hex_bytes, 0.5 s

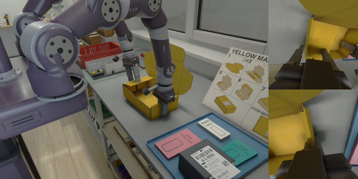R 99 516 725, -4 100 7, 54 8 -84, 13. L -28 438 920, 15 96 -23, 51 -27 -81, 67. Base. Camera 1323, -3 48 88, 100 6 0

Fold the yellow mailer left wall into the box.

8047F27FC6EF7FE806FFF801775B4CAFF7F67FC86D800800800
